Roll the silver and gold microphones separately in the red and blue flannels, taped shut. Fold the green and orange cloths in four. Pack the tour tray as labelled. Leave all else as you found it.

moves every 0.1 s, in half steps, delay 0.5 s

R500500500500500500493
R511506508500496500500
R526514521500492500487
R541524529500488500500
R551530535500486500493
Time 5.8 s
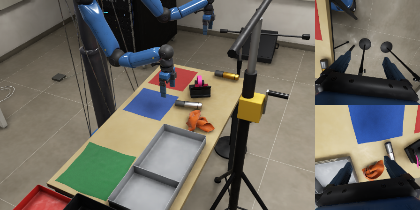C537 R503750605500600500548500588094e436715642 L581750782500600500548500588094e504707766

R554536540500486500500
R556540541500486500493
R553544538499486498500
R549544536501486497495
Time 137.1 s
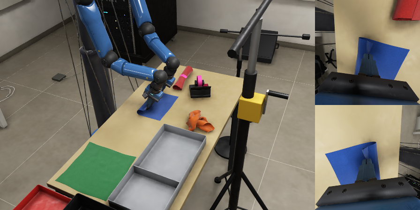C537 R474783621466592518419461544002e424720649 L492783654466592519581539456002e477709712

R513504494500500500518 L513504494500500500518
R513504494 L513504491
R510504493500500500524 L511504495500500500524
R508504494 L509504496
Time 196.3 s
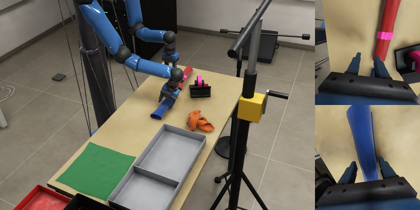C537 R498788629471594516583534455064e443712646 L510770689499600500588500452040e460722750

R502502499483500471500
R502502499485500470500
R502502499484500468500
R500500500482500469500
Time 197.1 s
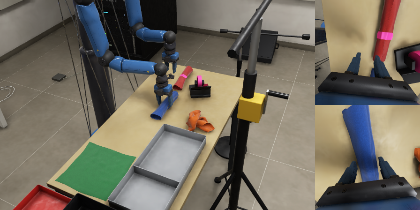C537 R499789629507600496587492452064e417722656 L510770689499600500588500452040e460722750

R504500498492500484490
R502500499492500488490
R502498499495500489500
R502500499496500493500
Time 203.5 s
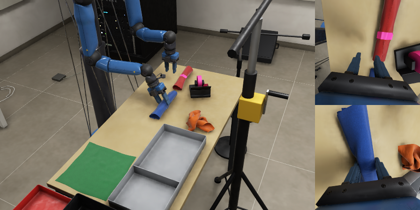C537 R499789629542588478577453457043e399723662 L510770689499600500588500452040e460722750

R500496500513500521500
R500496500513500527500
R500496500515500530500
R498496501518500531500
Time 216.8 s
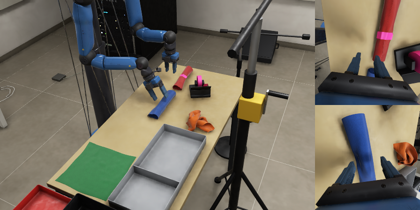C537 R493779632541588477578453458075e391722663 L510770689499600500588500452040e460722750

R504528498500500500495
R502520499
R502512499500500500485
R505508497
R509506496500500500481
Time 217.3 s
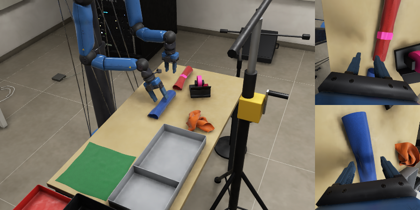C537 R493782632541588477578453458075e392722663 L510770689499600500588500452040e460723750

R511504495
R511502495500500500495
R509502496
R505500497
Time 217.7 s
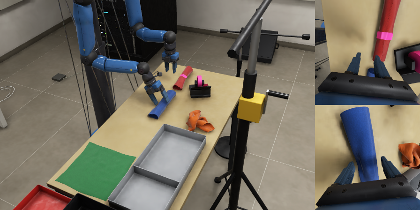C537 R494787631541588477578453458076e393722663 L510770689499600500588500452040e460722750

R504500498
hold
hold
R500498500500500500495
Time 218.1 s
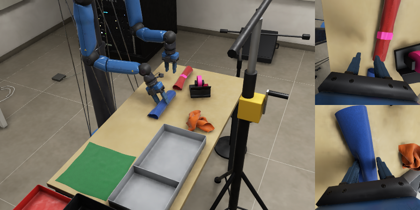C537 R496788630541588477578453458052e396722662 L510770689499600500588500452040e460722750

hold
hold
hold
hold
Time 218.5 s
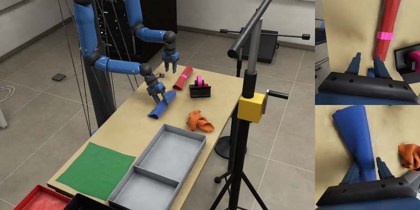C537 R497789630541588477578453458052e397723662 L510770689499600500588500452040e460722750

hold
R502500499500500500489
R500500500
R498500501
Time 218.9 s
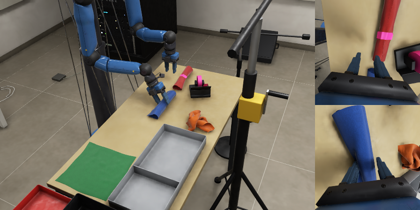C537 R497789630541588478578453458049e397723662 L510770689499600500588500452040e460722750

R496502502
R496502502500500500492
hold
hold
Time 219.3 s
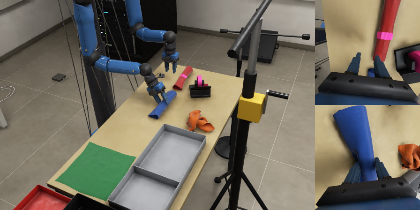C537 R497789630541588478578453458043e397723662 L510770689499600500588500452040e460722750

R499502498504500507500
R501502497509500513500
R504504498513500521500
R504502498513500527500
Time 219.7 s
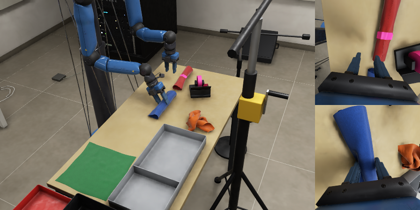C537 R497789630541588477577453458043e397722662 L510770689499600500588500452040e460722750

R505500497515500530500
R505502497516500532500
R505502497518500531500
R505504497517500529500
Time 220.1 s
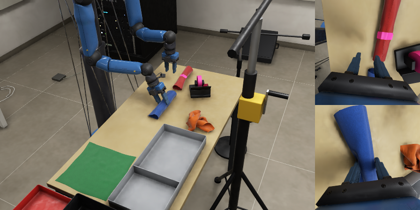C537 R497789630537591480580458456043e399723662 L510770689499600500588500452040e460722750

R505502497515500530500
R505502497516500532500
R505502497518500531500
R505502497517500529500
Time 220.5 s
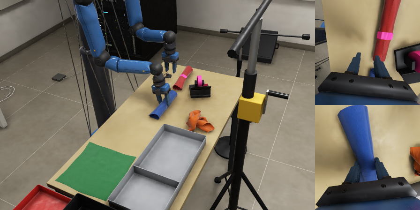C537 R498789629513599493587485453043e413722658 L510770689500600500588500452040e460722750

R505502497517500529500
R505502497514500529500
R505500497513500527500
R505500497514500524500
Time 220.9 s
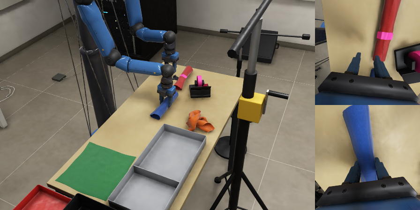C537 R499789629489599506587512453043e429719652 L510770689500600500588500452040e460722750

R505502497512500519500
R504502498507500514500
R500500500504500509500
hold
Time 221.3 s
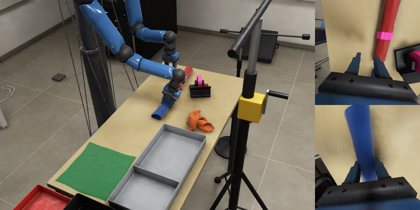C537 R500789628467593518581537456043e446711645 L510770689500600500588500452040e460722750

hold
hold
hold
hold
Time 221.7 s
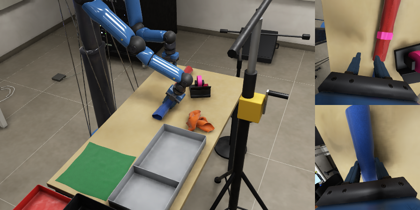C537 R501789628455586525575552459043e465695637 L510770689499600500588500452040e460722750

R496502500
hold
R496502502
hold
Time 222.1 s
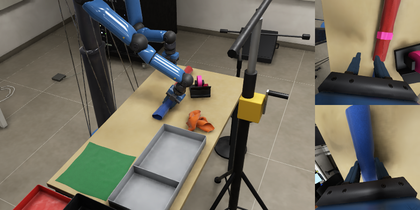C537 R501789628454585525575552459043e468691636 L510770689499600500588500452040e460723750

hold
hold
hold
R496502502500500500510
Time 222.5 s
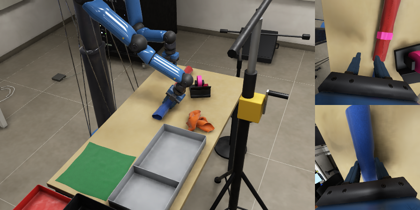C537 R501789628454585525575552459043e467692636 L510770689499600500588500452040e460722750

R496502502500500500506
hold
hold
R500500500500500500507
hold
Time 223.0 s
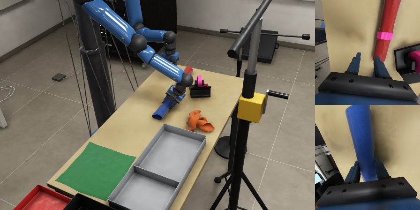C537 R501789628454585525575552459043e467693636 L510770689499600500588500452040e460722750

R500498500500500500524
R500496500499500498500
R506498495496500491520
R508498494493500486500
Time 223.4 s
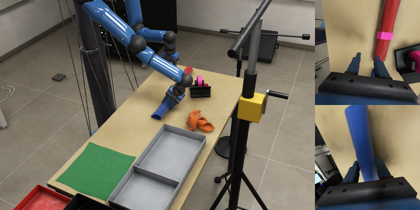C537 R501789628454585525575552459049e466694637 L510770689499600500588500452040e460723750

R506498495489500479504
R500494500486500476500
R496492504483500471500
R492492506484500468500
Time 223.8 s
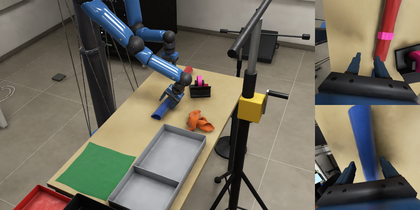C537 R500787629455586525575552459077e464696637 L510770689500600500588500452040e460722750

R493494504484500468500
R496498502483500471500
R498502501484500472500
R500504500486500471500
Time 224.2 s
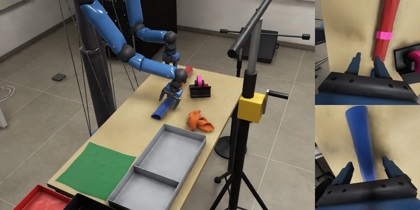C537 R501787627470594516582535455085e448709644 L511770688499600500588501452040e460723750

R500502500485500470500
R498502501483500471500
R496502502483500471500
R496502502485500470500
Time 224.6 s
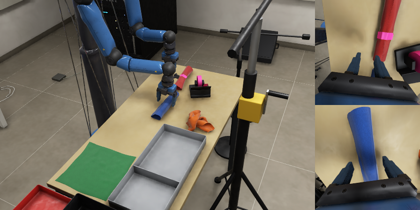C537 R500786629493600504588508452085e431718651 L510770689500600500588500452040e460722750

R498502501485500470500
R496500502483500471500
R495494503483500471500
R496494502489500479500
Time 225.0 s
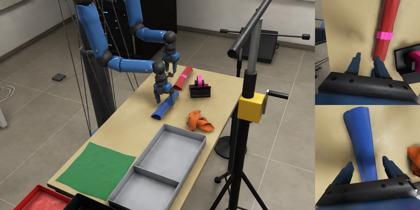C537 R500786628515598491586482453085e416722656 L511770689499600500588501452040e460722750

hold
hold
R500500500
R500500500500500500486
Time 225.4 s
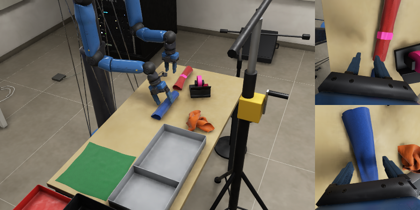C537 R499786629537590480579457457085e402723661 L510770689499600500588500452040e460722750

R498494501
R496488502499500498472
R495484503498500496500
R495484503497500495462
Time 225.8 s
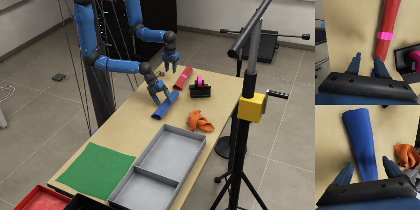C537 R498786629543587477576451458085e396722662 L510770689499600500588500452040e460722750

R493488504496500493500
R491494504496500493473
R487500506495500494500
R487500509494500492481
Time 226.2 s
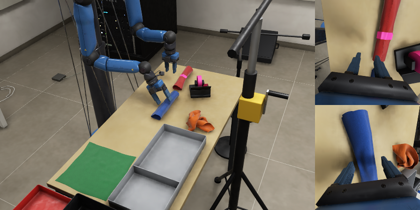C537 R498784629544586476576450458072e396722662 L510770689499600500588500452040e460722750

R485500510496500491500
R486498507496500491491
R491502504
R498504501499500498500
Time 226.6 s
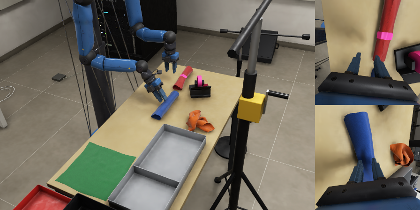C537 R496782630548584474574446460027e391722663 L510770689499600500588500452040e460722750

R502508499
R505510497
R509512496
R513514494
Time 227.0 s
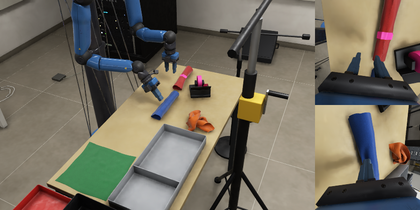C537 R493782632553579471570439462000e385721664 L510770689499600500588500452040e460722750

R513510494
R510502493
R508498494
R513494494
